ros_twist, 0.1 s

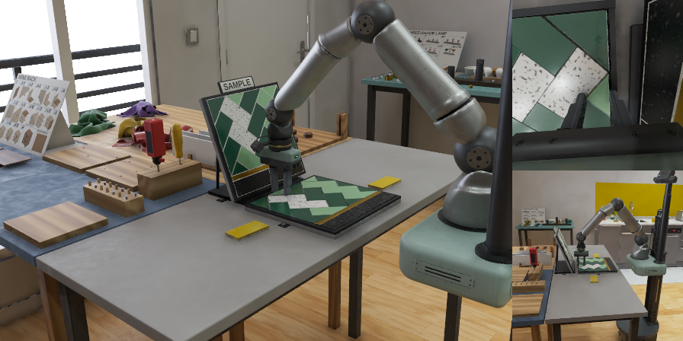R 556 82 34, 0 0 -100, 100 -1 0, 34. Base. Camera -406 1235 581, 64 -70 -31, -74 -67 -3

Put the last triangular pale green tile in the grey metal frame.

twist: {linear: {x: 0.000, y: 0.000, z: 0.000}, angular: {x: 0.00, y: 0.00, z: 0.00}}
gripper: {position: 0.046}
cmd_vel: {linear: {x: 0.000, y: 0.000}, angular: {z: 0.00}}
